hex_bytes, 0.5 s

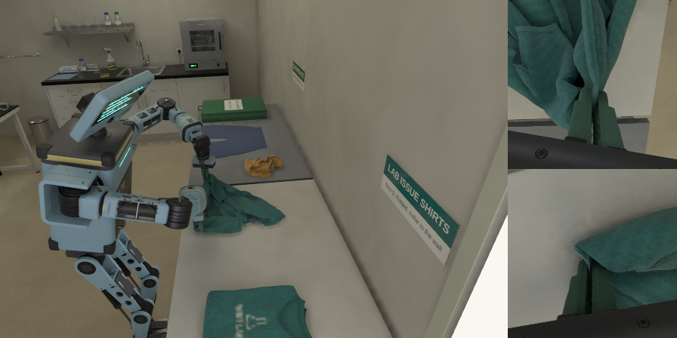R -287 1028 1210, 1 100 -1, -11 1 99, 3. L -285 896 1476, 1 100 0, -99 1 17, 4. Base. Camera 1042, -2 50 87, 100 3 0

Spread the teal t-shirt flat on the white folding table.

7E179C4F98017E9A34F6886F79B68D800800800F8B800800800
